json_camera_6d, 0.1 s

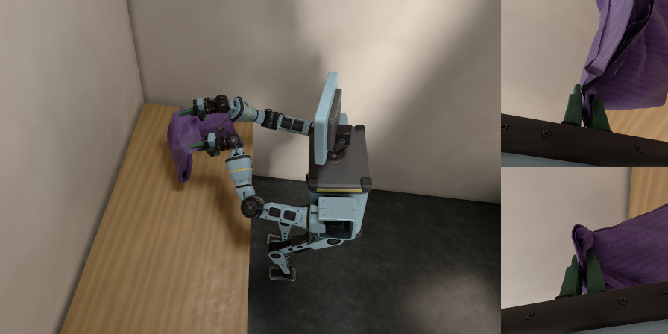R -345 -268 1476, -97 24 6, 18 54 82, 8. L -273 -92 1369, -98 11 17, 20 58 79, 8. Base. Camera 1436, 16 -58 -80
{"right": {"position": [-0.345, -0.268, 1.476], "rotation": [-0.161, -0.808, 0.566, 0.183, 0.539, 0.822], "gripper": 0.008}, "left": {"position": [-0.273, -0.092, 1.369], "rotation": [0.011, -0.804, 0.594, 0.201, 0.584, 0.787], "gripper": 0.008}, "base": [0.000, 0.000, 0.000]}

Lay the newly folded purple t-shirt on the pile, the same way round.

{"right": {"position": [-0.345, -0.269, 1.477], "rotation": [-0.161, -0.809, 0.565, 0.183, 0.538, 0.822], "gripper": 0.005}, "left": {"position": [-0.273, -0.092, 1.369], "rotation": [0.011, -0.804, 0.594, 0.202, 0.583, 0.787], "gripper": 0.000}, "base": [0.023, -0.034, -0.028]}
